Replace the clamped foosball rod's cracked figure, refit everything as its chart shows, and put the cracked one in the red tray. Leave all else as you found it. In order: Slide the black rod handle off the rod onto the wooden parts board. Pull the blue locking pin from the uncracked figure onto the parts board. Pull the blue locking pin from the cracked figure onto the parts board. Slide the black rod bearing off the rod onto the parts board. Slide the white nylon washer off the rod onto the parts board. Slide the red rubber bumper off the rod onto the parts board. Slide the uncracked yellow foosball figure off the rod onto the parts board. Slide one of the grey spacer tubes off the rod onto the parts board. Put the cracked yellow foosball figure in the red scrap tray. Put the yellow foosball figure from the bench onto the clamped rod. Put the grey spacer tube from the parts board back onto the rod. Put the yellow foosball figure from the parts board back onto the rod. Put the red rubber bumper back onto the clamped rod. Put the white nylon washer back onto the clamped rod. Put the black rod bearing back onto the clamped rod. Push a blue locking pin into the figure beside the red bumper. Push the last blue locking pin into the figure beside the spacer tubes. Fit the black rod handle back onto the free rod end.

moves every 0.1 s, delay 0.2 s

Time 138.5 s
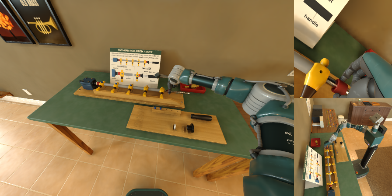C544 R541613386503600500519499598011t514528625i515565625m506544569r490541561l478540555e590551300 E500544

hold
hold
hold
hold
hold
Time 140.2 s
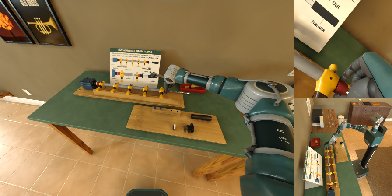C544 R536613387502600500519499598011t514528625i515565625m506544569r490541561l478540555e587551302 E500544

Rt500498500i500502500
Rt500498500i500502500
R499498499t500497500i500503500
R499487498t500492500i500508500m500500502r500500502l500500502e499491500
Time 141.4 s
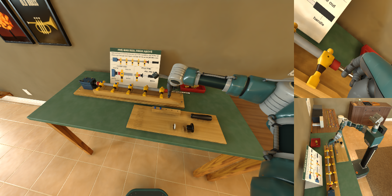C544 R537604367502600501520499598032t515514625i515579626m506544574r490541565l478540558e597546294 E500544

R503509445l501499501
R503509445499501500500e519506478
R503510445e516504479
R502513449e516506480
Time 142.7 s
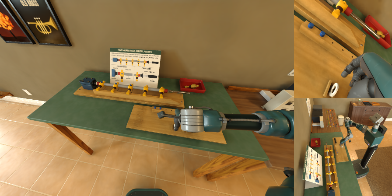C544 R541618322501600500523500597032t515514625i515579626m506544574r490540566l479539560e613553276 E500544

R498513499t500503500i500498500m499500500r500501500l500500499
R499511499t500502500i500498500m499500500
R499506499t500504500i500496500m500500498r500500498l500500499
Rt500501500i500498500m501500500r500499500l500500501
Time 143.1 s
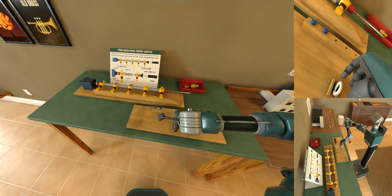C544 R540622322501600500522500598028t515517624i515576625m506544574r490540566l479539559e613555277 E500544

Rt500504499i500496499m501500499r500500499l500500499
Rt500499500i500502500m500500502r500500501l500500501
Rt500502500i500498500
Rt500507500i500493500
Rt500512500i500489500
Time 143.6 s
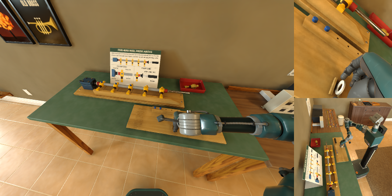C544 R540623322501600500522500598023t516520624i515573625m506544573r490540565l478539559e613556277 E500544

Rt500503500i500497500
Rt500504499i500497499m500500499r500500499l501500499
Rt500507498i501493498m500500497r500500497l501500497
R499498499t500510498i501491498
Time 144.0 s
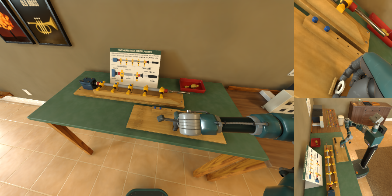C544 R540623322501600500522500598014t515526625i515567626m506543575r490540566l478539560e613556277 E500544

R499489499i501491498m500500497r500500497l501500497
R500478500t501510498i501490498m500500497r500500497l501501497
R504470504t501511498m500500497e506484490
R510468511m500500497r500500497l500500498
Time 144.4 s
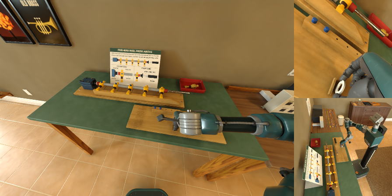C544 R540622322501600500522500598013t515527624i516567625m506544571r490540563l479539557e613555276 E500544

R521478521i501489497m500500497r500501497l500500498
R530491530500499500500
R535498534m500500497r500501498l500501498
R536500535
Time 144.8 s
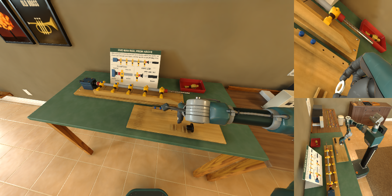C544 R546610327501600500522500598013t515527624i515567625m506544568r490540559l479540554e616550271 E500544

R535500535m500500497r500501498l500501499
R535500535501499500500
R535501535e501497497
R534501536m500501499r499502499l500501499
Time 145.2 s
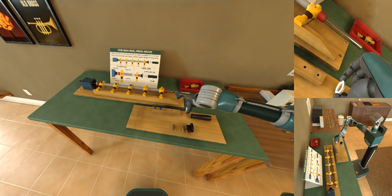C544 R561610343500600499521501598013t515527625i515566625m506544564r490541557l478541552e619551265 E500544

R528500540
R521503543
R512504544
R504504541
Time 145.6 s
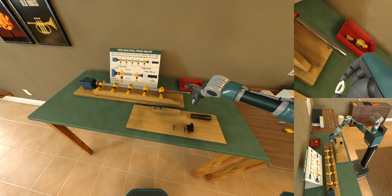C544 R576610359500600499520501598013t515527625i515566625m506545563r490543556l478542551e618550267 E500544

R500503531
R498502520
R498501509
hold
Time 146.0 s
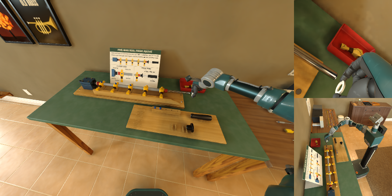C544 R580612376500600499520501598013t515527625i515566625m506545563r490543556l478542551e611550278 E500544

R498499499
hold
hold
hold
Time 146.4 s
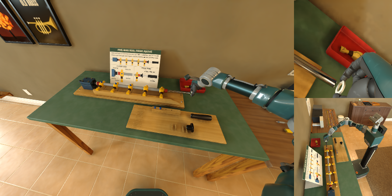C544 R580613379500600500520500598013t515527625i515566625m506545563r490543556l478542551e610551280 E500544

R496499499500499500500
R494499500500498500500
R493498500
R493499500e497497504
R493499500
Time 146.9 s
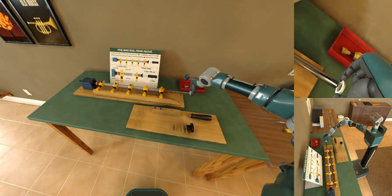C544 R578613379500600500518500598013t515527625i515566625m506545563r490543556l478542551e609551281 E500544

R494499500
hold
hold
hold
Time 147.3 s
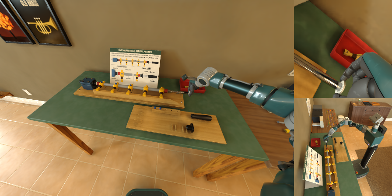C544 R576613380500600500518500598013t515527625i515566625m506545563r490543556l478542551e609550282 E500544

hold
R500498498
R499498499
R497499499
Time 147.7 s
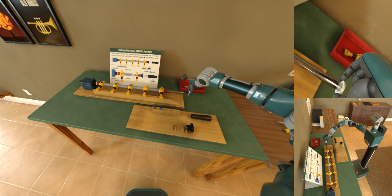C544 R576613380500600500518500598013t515527625i515566625m506545563r490543556l478542551e609550282 E500544

hold
R498499499
hold
hold
